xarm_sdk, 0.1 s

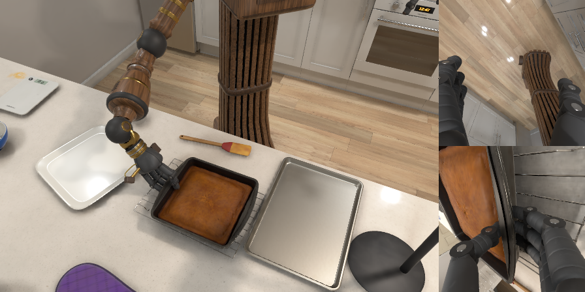R 582 -544 963, 45 46 -77, -54 -55 -64, 6, tips 0 -17 145, 23 6 147, 0 6 147, -23 6 147. L 435 370 1321, 0 0 -100, 0 -100 0, 126, tips 0 76 145, 23 -74 147, 0 -74 147, -23 -74 147. Camera 1218 -609 1818, -64 22 -74, 33 94 0
right.set_servo_cartesian([582.3, -544.2, 962.7, -140.2, 0.1, -44.4])
right.set_gripper_position(38)
right.move_thumb(0.0, -17.4, 145.2)
right.move_index(23.0, 5.9, 146.6)
right.move_middle(0.0, 5.9, 146.6)
right.move_ring(-23.0, 5.9, 146.6)
left.set_servo_cartesian([435.2, 370.1, 1321.2, 180.0, 0.0, 0.0])
left.set_gripper_position(850)
left.move_thumb(0.0, 75.8, 144.9)
left.move_index(23.0, -74.1, 146.5)
left.move_middle(0.0, -74.1, 146.5)
left.move_ring(-23.0, -74.1, 146.5)

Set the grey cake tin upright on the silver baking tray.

right.set_servo_cartesian([582.2, -544.3, 962.7, -140.2, 0.1, -44.4])
right.set_gripper_position(0)
right.move_thumb(0.0, 4.3, 135.6)
right.move_index(23.0, -2.4, 142.0)
right.move_middle(0.0, -2.4, 142.0)
right.move_ring(-23.0, -2.4, 142.0)
left.set_servo_cartesian([435.1, 369.9, 1321.3, 180.0, 0.0, 0.0])
